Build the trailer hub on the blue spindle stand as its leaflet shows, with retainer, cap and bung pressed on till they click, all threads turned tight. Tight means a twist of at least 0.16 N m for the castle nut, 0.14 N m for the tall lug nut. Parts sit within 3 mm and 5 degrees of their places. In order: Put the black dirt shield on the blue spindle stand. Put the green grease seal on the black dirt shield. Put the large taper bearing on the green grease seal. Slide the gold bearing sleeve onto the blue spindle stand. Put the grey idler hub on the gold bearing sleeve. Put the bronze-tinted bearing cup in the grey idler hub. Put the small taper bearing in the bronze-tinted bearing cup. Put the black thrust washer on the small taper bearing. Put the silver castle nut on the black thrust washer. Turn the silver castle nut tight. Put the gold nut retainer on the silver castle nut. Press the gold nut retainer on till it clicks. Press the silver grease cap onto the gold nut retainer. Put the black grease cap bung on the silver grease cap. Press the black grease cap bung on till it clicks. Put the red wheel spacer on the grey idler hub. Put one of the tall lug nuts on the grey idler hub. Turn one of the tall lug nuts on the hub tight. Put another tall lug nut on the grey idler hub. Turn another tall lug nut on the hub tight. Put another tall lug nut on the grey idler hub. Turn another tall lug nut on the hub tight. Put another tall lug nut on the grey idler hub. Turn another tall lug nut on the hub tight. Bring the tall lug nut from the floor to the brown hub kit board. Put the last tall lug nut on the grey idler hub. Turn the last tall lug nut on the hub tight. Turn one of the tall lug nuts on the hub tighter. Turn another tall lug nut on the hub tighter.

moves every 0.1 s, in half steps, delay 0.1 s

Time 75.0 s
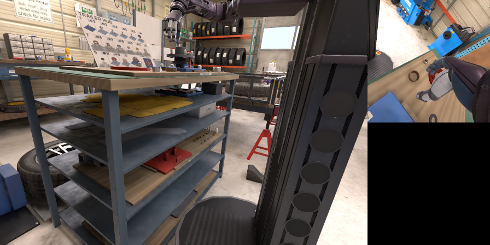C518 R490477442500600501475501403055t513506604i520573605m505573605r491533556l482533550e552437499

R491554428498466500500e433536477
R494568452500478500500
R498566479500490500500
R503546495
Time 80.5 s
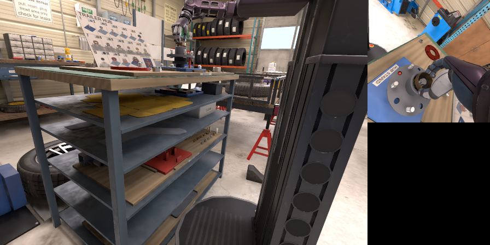C518 R495473484500600500450500413040t513513604i520566605m505565605r492536547l482535542e570430499

R501500496
R501504496
R501512496
R500516498
R498514498t502513499i499494500
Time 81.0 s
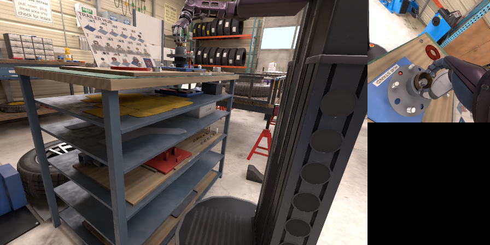C518 R496474483500600500450500413040t513513604i520566605m505565605r492536547l482535542e570430499

R498506498
hold
hold
hold
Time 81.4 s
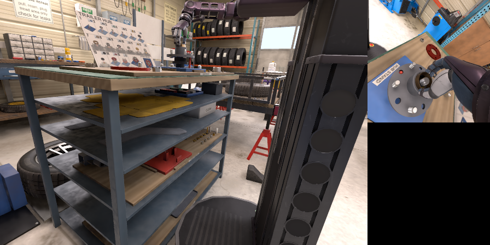C518 R495476483500600500450500413040t513513605i520566605m505565605r492536547l482535542e570430499

R498498498
R498500500
hold
hold
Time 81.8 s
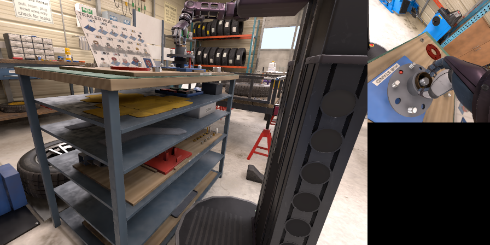C518 R495476484500600500450500413040t514513605i520566606m505565605r492536547l482535542e570430499

R498500498
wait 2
Rt500506499i499497500m500497500
Rt499500500i500500501m500500501
Rt500498500i500502500m500502500
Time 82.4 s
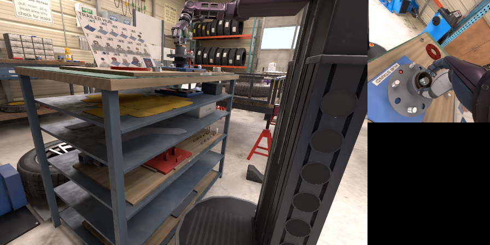C518 R495476484499600500450500413040t514513605i520566606m505565605r492536547l482535542e570430499

Rt500496500i500504500m500505500
Rt500494500i500506500m500507500r500500501l500500501
Rt499495500i500504500m500506500r500497503l500499502
Rt499498500m500502500r500499505l501498505
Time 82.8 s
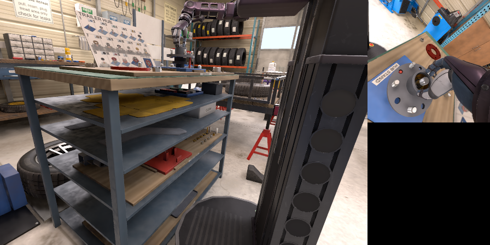C518 R495476484499600500450500413049t514509605i520570606m505570605r492536547l481535543e570430499

Ri500500499r500499503l501499503
Rr500500502
Rr500500502l500500501
hold
Rr500500502l500500501
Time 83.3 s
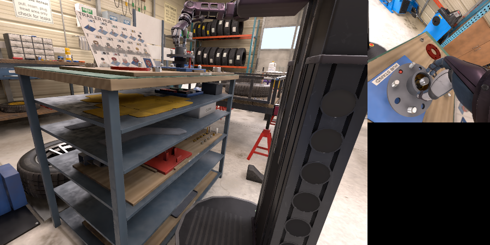C518 R495476484500600500450500413053t513507605i520572605m506572605r492534553l482533547e570430499

Rr500500502l500500501
R498494498l500500501
R495472495500502500500l500500501
R484452488500506500500t499498500i500499500r500500501l500500502
R455462470500514500500t500505499i500496500m500496499r499500500
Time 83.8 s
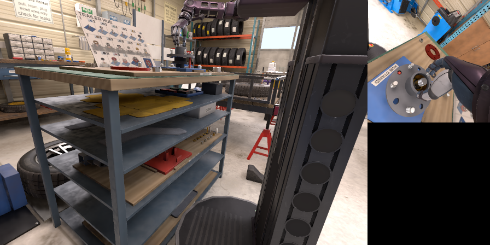C518 R494473483499600500450500414053t513506605i520572605m506572605r492534555l482533548e569430499

R424490453500522500500t500501499i500499500m500499500r500500501e440510503
R406514443500528498500t500510499i499495500m500495499r500500499l501500500
R402522442500530500500t500498500i500502500m500502500r500500501
R402526440500530500500i500502500
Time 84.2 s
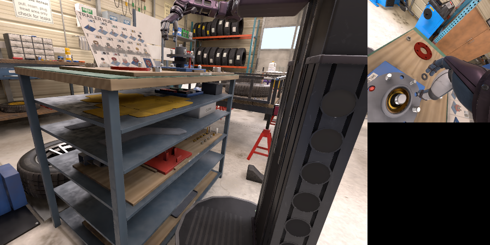C518 R481471475501600500438501422044t513512604i520568605m505568605r492534555l482533550e560432500

R402528440500530502500
R402528440502530502500t500498500
R403528438502530502500
R402526440500530502500r500500499
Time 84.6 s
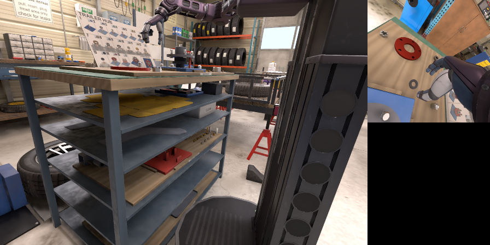C518 R462476465501600500424501435051t513507604i520571605m506571605r492534556l482533550e544436498

R404528440500530500500
R404528440500532502500e413514459
R404528440502532502500e412510452
R402528440502530502500
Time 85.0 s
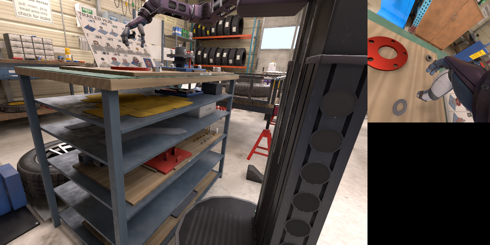C518 R444482454501600500413501451051t513507604i520571605m506571605r492534555l482533550e527440491

R402528440502530500500
R404528440502530502500
R404526440502530502500
R408526441502530502500
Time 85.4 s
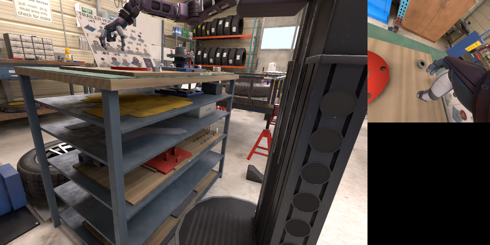C518 R425487443501600500405501469051t513507604i520571605m506571605r492534555l482533550e510442479

R413524447502528502500
R432520457502522502500
R451514469500516502500
R477508485
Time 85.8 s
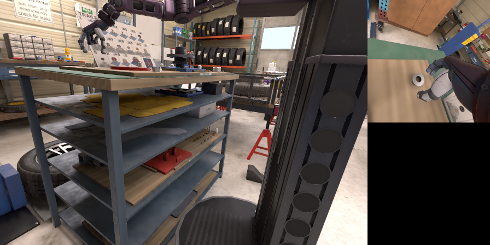C518 R410491434501600500401501485051t513507604i520571605m506571605r492534555l482533550e497444463

hold
R500500498502500500500
hold
hold
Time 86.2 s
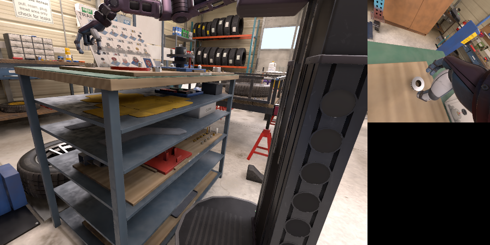C518 R408492433500600500401500487051t513507604i520571605m506571605r492534555l482533550e494444459

R497522497
R494544499
R494558499502502500500
R498552498
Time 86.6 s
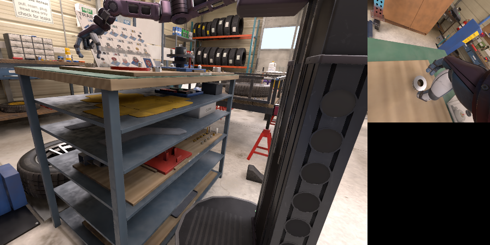C518 R407497433501600500401500487051t513507604i520571605m506571605r492534555l482533550e494446457

R500534498
hold
hold
Rt500505500i500495500m500495500
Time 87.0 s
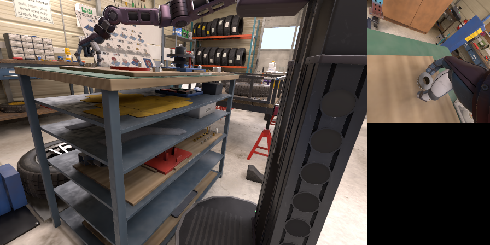C518 R407503433500600501401500488051t513507604i520571605m506571605r492534555l482533550e494450454

hold
Rt500505500i500495500m500495500
Rt500504500i500495500m500495500
Rt500504500i500495500m500495500
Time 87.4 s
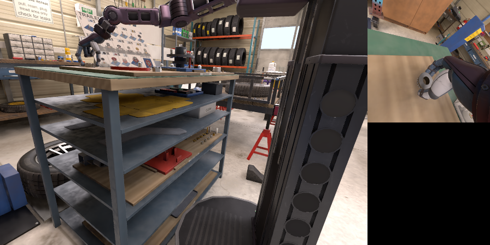C518 R407503433500600501401500488040t513513604i520565605m505565605r492534555l482533550e494450454

Rt500504500i500495500m500495500
Rt500504500i500500501m500496500
Rt499500500i500499500m500501500
Rt500506499i500497499m500498499
Rt501511498i499494499m500495499r500500498l500500498
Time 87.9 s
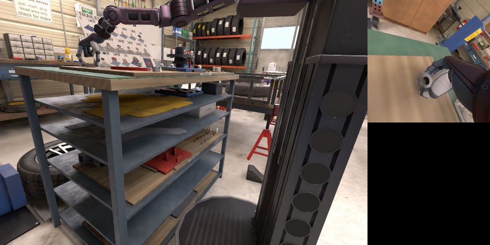C518 R407503433500600501401500488036t513514605i520563606m505562605r492534555l482533550e494450454

Rt501513498i499494499m500494499
Rt501514498i499492499m500493499r500500497l500500498
Rl500500498
Rt501514497m500493498r500500498
Ri499492498r500500498l501500498
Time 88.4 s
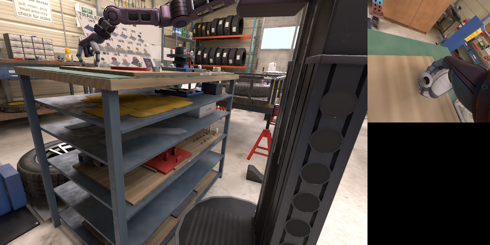C518 R407503433500600501401500488033t513516605i520562606m506561605r492534552l482533547e494450454

Rt501515497r500500498
Rm499493498r500500498l500501498
Rr500500498
R503498497
hold
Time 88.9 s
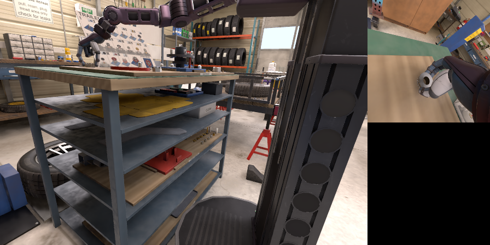C518 R407503433500600501401500488032t513516604i520561605m505561605r492533549l482534544e494450454

Rr500501499l500501499
hold
hold
R517472506500498500500e512484531
R537450518500496500500r500501499e526478561
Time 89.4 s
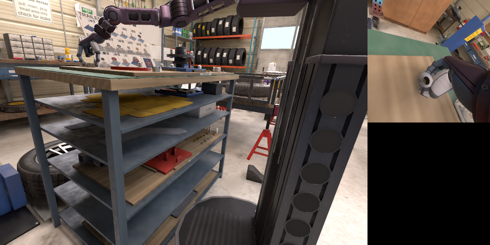C518 R407503433500600501401500488032t513516604i520561605m505560605r492534548l482535543e494450455

R568440537500492500500e551474595
R591450550500490500500e569484605
R604456557500488500500e585482608
R606460558500488500500e590482597
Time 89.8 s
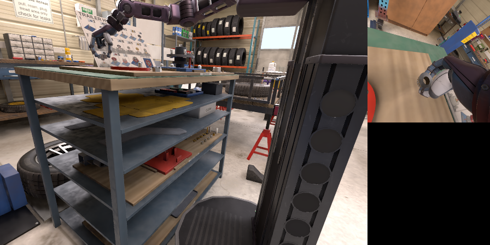C518 R420493440499600501401499483032t513516604i520561605m505560605r492535547l482535543e502446470

R606460558498488498500e592478585
R608460558498488498500e600474579
R608460560498486498500
R608460560500486498500
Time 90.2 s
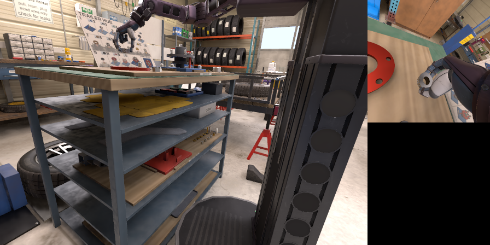C518 R440486452499600501403499476032t513516604i520561605m505560605r492535547l482535543e520442486

R608460560500488498500
R608462558500488498500
R608460558500488498500
R606460558500488498500
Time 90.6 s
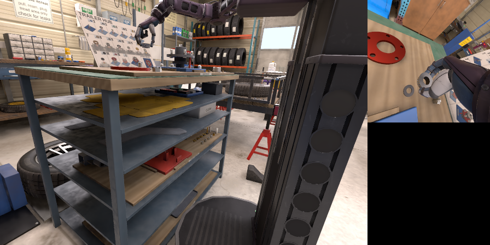C518 R459479463499600501405499468032t513516604i520561605m505560605r492535547l482535543e540437496

R606460560498488498500
R606460560498486498500
R608460560500486498500
R603464555500488498500
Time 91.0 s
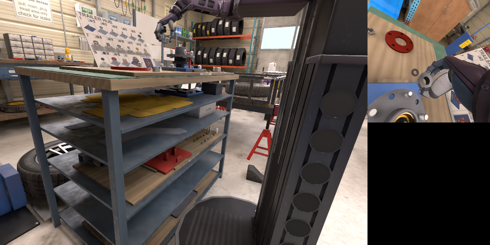C518 R479471474499600501408500460032t513516604i520561605m505560605r492535547l482535543e562431500

R586482545500490498500
R566500535
R537510520500496500500
hold
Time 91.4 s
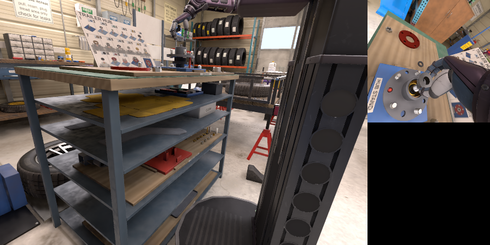C518 R495469483500600501411500455032t513516604i520561605m505560605r492535547l482535543e579425498

hold
R498498498498500498500
Rt500516497i499492499r499501499
hold
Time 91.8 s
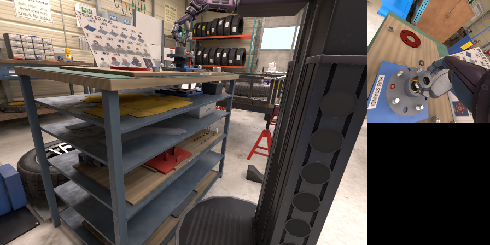C518 R495469483500600500411500455032t513516604i520561605m505560605r492535547l482535543e581425497

Rm501493498
hold
hold
R498500498
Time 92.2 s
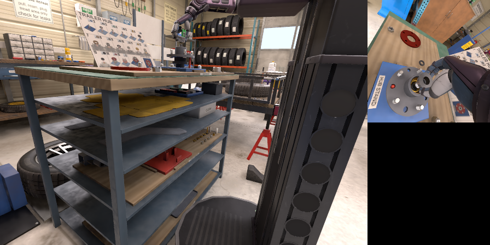C518 R496469483500600500411500455032t512516605i520561606m506561605r491536547l482535543e581425497

hold
Rt502516496m500492497
R498500498
hold
hold
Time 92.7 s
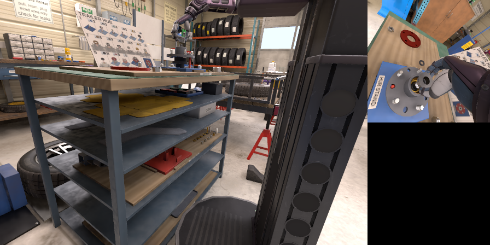C518 R495469483500600500411500455032t512516604i520561606m506560605r491536547l482535543e581425497

R500500500
R500504500
R500512500
R500522500
R498528498
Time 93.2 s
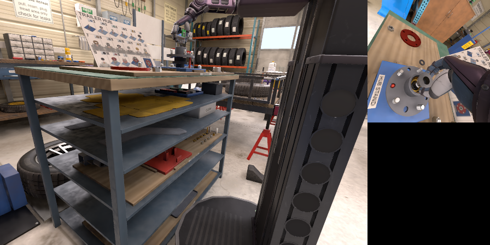C518 R495471484500600500411500455032t512516604i520561606m506560605r491536547l482535543e581425497

R498528498t502512498i499494499m500494498
R498518498t501504500i500498500m500498500
R500508498t500499500i500501500m500501500
Rt499497500i500503500m500503500
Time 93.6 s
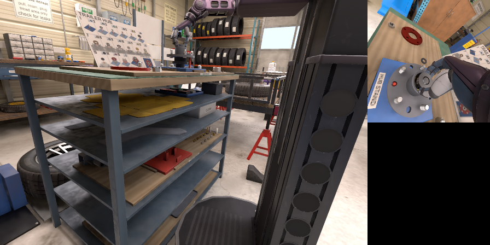C518 R495476484500600500411500455034t513515605i520562606m506561605r491536547l482535543e580426497

Rt499496500i500505500m500505500
Rt500493500i500509500m500508500r500499503l500498502
Rt500496500i499509499l500499502
Ri499504500r500499505l500499504
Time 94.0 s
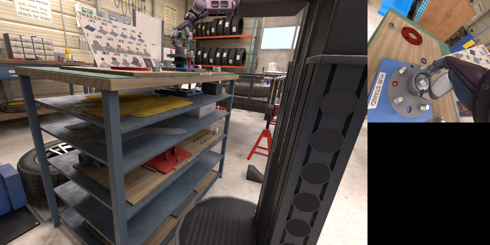C518 R495476484500600500411500455046t512509605i520569606m506567605r491535548l482534544e581426497

R498496498i500499500
R498482498t500501500
R498468498r500500502l500500501
R500460498l500500501
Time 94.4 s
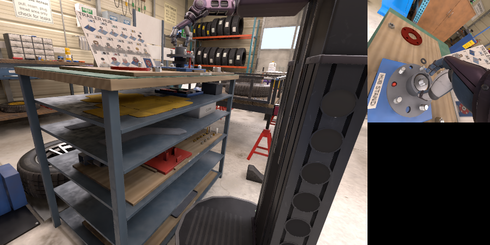C518 R495474484500600500411500455048t512509605i520570605m506570605r491535552l481534547e581426497

R500464498r500500502l501500501
R500474498l501500501
hold
Rr500500501l500500501
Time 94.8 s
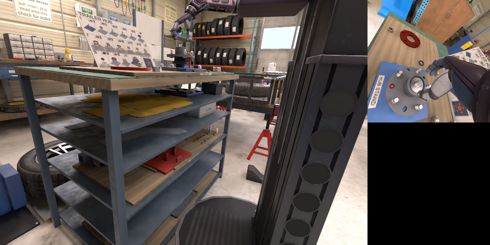C518 R495468484500600500411500455048t512509605i520570605m506570605r491535554l482534549e581425497

R498500498
Rr500499501
Rt500499500i499501500m499499500
Rt500495501i498506501m499491498
Rt500488500i496513500m499478485
Rt500484499i494516498m500469466l501499500
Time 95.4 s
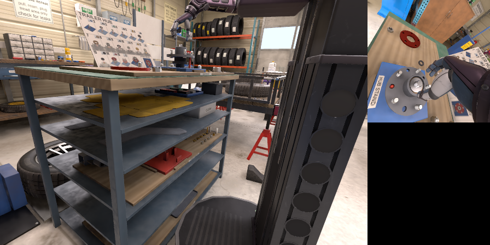C518 R495468484500600500411500455050t512506605i519574606m505564604r491534556l482534549e581425497

Rt500486498i495512498m500478463
Rl500499501
Rm501499491
Rm500500497
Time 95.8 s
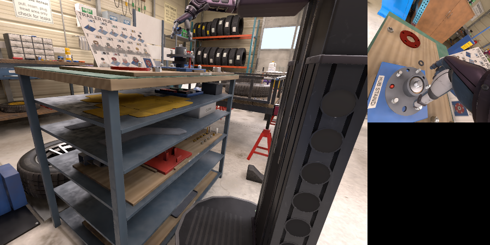C518 R495468484500600500411500455060t512491603i513589604m505537565r491533556l482533550e581425497

Rm500500498
R488502491502506500500t501508500i500492500
R466508478502518500500t501513496i500489497
R444514465500528502500t500515489i500485489
R431516461500536502500t500512489i500490490
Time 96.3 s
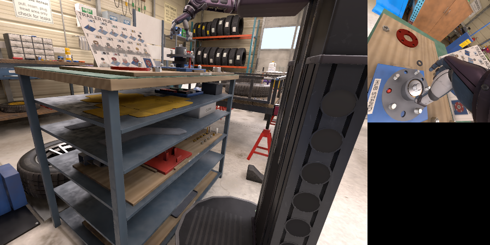C518 R492469482500600501408500461044t513501602i513578603m505537562r491533556l482532550e579426498

R425518457500540500500t500510499i500490498m500500499r500500499l501501499
R425518457500540500500t500500499i500499496m501500500r500501500l501500500
R426520455500540502500t500506497i500495498r500500499l500500499e416524502
R426520455500540502500t501518492i502483493m500500498r500500498l500500498e411520497
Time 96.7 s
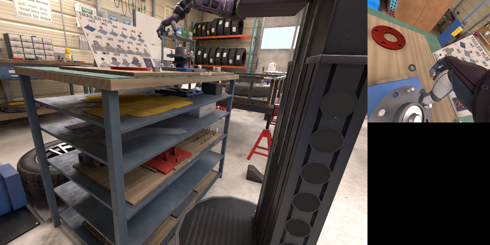C518 R478473474500600500401500485030t513510596i513568594m506537562r491534555l482533550e566430500

R426526455502540502500t500497498i500502498m499500500r500500501l500500501
R426534455502542500500t499493499r500500501l500500501
R435554461500536500500t499489500
R448578468500530500500m500500501
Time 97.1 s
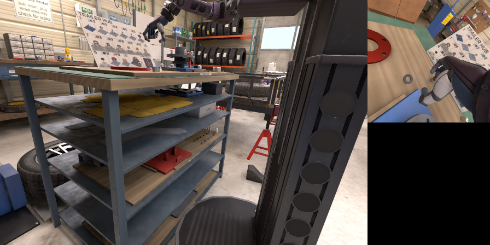C518 R464478466500600500401500511028t513511592i513567592m505537562r492534555l482533550e548435498

R469592481500518500500
R488588489
R498562498
R502534498
